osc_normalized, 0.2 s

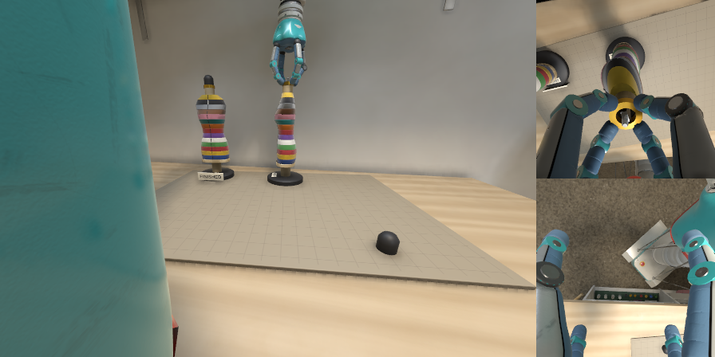R 312 -221 369, -28 -20 -94, -9 98 -19, 126, tips 0 -73 123, 72 0 123, 0 72 123, -72 0 123. L 480 491 286, 0 0 -100, 99 -16 0, 26, tips 0 20 123, 19 0 122, 0 -19 122, -20 0 122. Base. Head 56 18. Camera 130 77 189, 54 78 -31, 82 -57 0

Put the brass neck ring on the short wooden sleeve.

[0.000, 0.000, 0.000, 0.000, 0.000, 0.000, -1.00, 0.000, 0.000, 0.000, 0.000, 0.000, 0.000, 0.000, 0.000, 0.000, 0.000, 0.000, 0.000, 0.000, 0.000, 0.000, 0.000, 0.000, 0.000, 0.82, 0.000, 0.030, 0.013, 0.032, 0.000, 0.016, 0.000, -0.037, 0.018, -0.029, 0.000, 0.015, 0.000, 0.000, 0.000, 0.000, 0.000]
